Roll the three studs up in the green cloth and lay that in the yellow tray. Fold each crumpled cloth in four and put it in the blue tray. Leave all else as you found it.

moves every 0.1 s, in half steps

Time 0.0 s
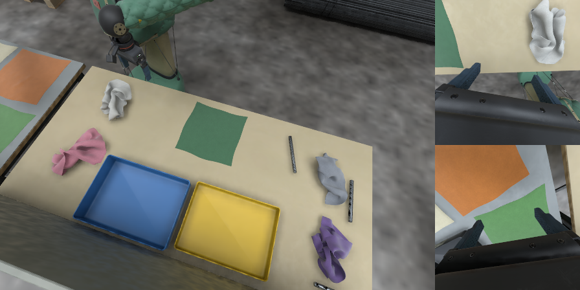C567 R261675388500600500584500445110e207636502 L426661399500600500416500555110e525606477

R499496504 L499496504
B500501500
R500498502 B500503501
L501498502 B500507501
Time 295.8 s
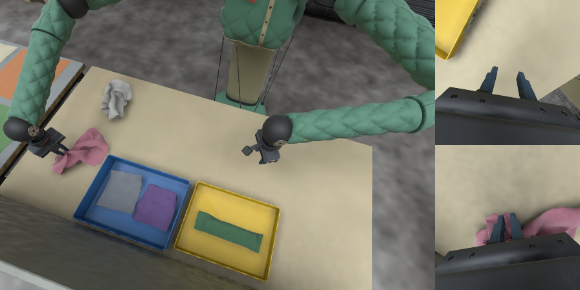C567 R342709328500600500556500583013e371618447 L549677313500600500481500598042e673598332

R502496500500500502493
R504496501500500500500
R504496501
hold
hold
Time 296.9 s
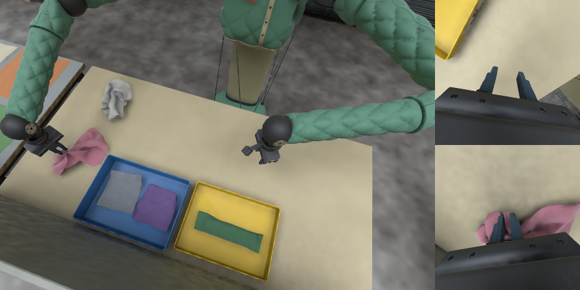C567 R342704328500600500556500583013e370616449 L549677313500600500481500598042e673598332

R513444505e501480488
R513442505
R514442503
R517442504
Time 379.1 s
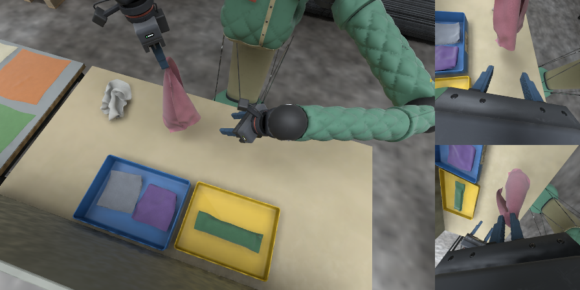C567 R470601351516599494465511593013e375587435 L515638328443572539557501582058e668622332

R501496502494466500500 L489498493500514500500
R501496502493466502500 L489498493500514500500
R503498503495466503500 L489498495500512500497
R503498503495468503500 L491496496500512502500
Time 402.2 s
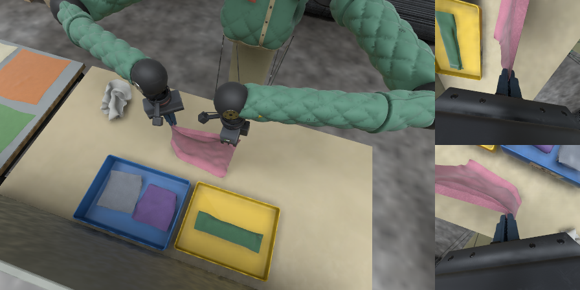C567 R469653336510599496405509471003e378616430 L523651318515599495533500594002e641593321

R516512543 L516512543
R514512541 L516516541
R514516541 L515518539
R514518541 L515520539
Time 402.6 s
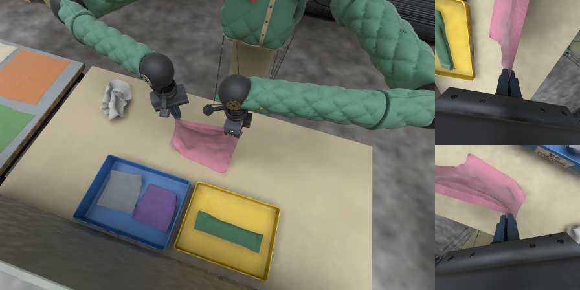C567 R472657345510599496405509471003e376617434 L526655326515599495533500594002e644595321

R515520539 L515520539
R514520541 L516522541
R514520541 L515522539
R513522538 L515522539e504516501
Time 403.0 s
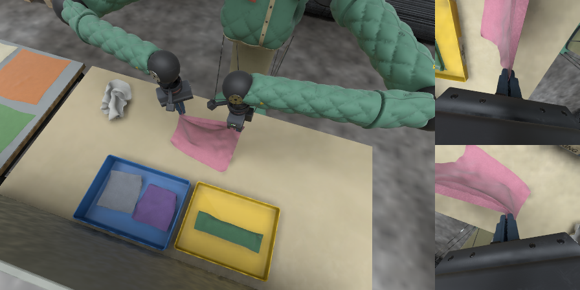C567 R475662353510599496405509471003e375620438 L529660334515599495533500594002e645599322

R514522541 L515522539e504514501
R514522541 L514522541e504518501
R516524543 L516526543e504518501
R515526545 L518528544e506522501
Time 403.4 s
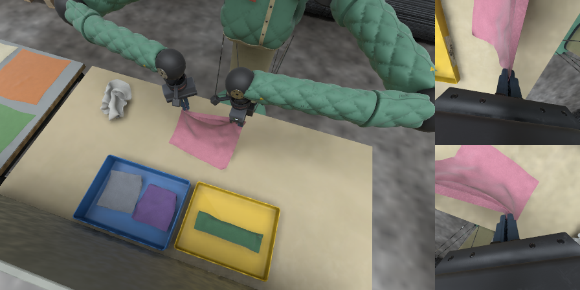C567 R478667361510599496405509471003e374622441 L531666343515599495533500594002e647601322

R515528545 L517528546
R517528546 L518528544
R516528543 L516528541
R515526539 L517526539
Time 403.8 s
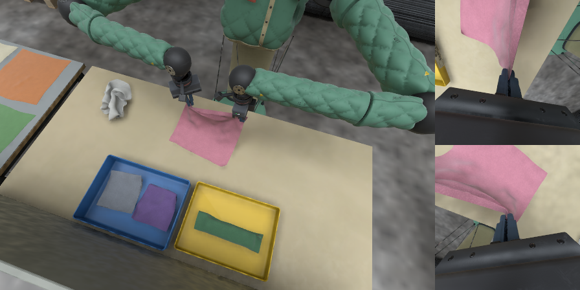C567 R481674371510599496405509471003e373626445 L535672352515599495533500594002e647606323

R513522536 L513522536
R509516529e498506508 L512516528
R507512522e499502504 L509512521
R505506512 L507506512
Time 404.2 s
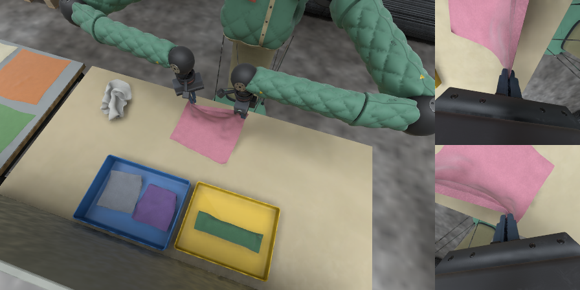C567 R483678377510599496405509471003e373627448 L537677358515599495533500594002e648609323

R503500503
R502498500
hold
hold
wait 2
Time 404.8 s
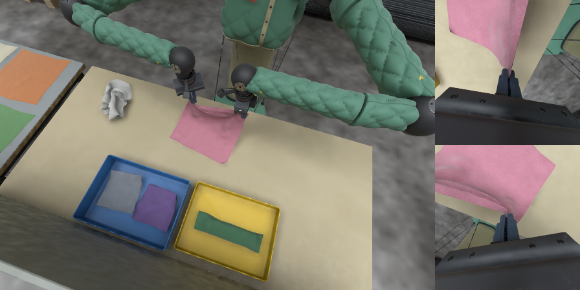C567 R483679377510599496405509471003e373628448 L537677358515599495533500594002e648609323

R499504496500496502500 L497502489
R499510489500494502500 L492506475502502500500
R496514484500492502500 L488508466504504499500
R496516483500490502500 L485508461506504500500
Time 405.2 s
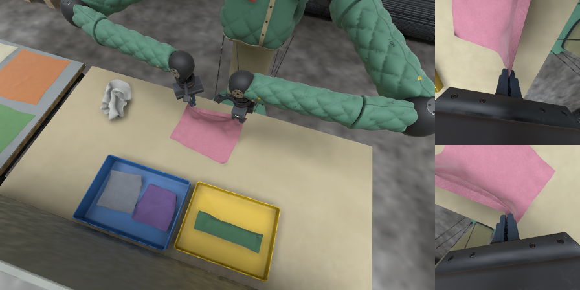C567 R482681374510599497406508466003e373628447 L534679353515599497535497594002e647610323

R495518480500490502500 L484510459506504501500
R495518480499490504500 L486510459506504501500e494504499
R495518480499490504500 L487510464506504500500e488504497
R493518480499490504500 L484512465506504500500e486508497
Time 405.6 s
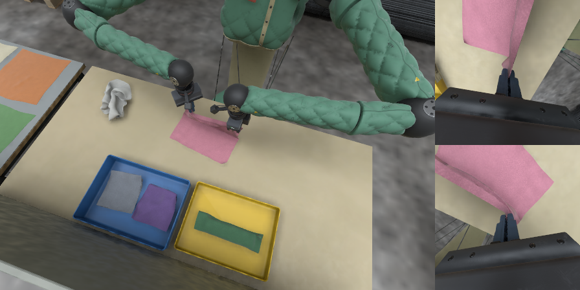C567 R480686369508600497409507459003e374630445 L530682344515599502537492592002e645610322

R491516479501490504500 L486516467508504500500
R491516479501490504500 L486518467510504501500
R491518479499490504500 L487520470511504499500
R491518479499490504500 L487520470511502499500
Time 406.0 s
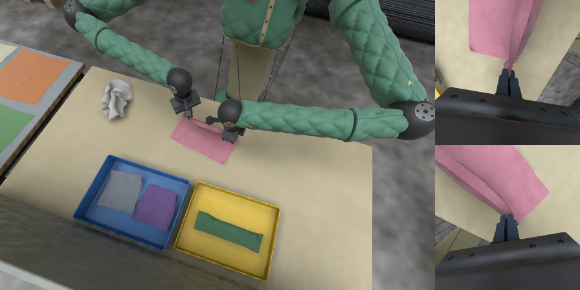C567 R478690364506600498412505453003e375631443 L527686337517598509540485590002e642613322

R491518479501490504500 L487520472511502499500
R491518479501492504500 L488522472511504499500
R491518479500492506500 L488524472509504498500
R493520480500492506500 L488524472509502498500
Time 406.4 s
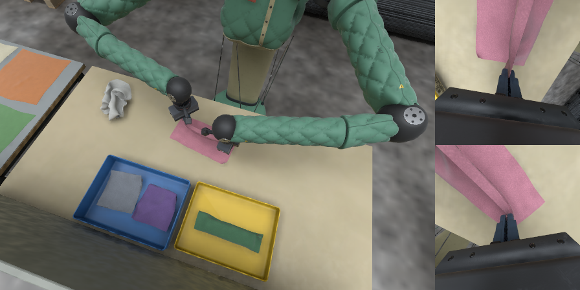C567 R476695360503600499415502447003e377632441 L523692331519597516542477588002e638617322

R493522480502492507500 L488526474509502498500
R492522482503492505500 L489528477509502498500e472516497
R492524483501492504500 L491532479509502498500
R493526486500492502500 L493534480511500497500
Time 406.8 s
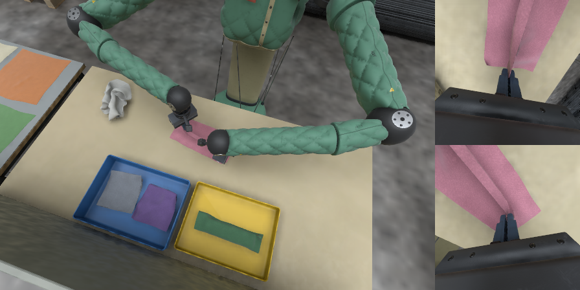C567 R474701355500600500418500442003e378633437 L521699325521595523542470586002e634620321

R495526488 L494534484511500497500
R496524491500496500500 L495530488509500498500
R499514496 L500516494
R502502500500498502500 L502504499
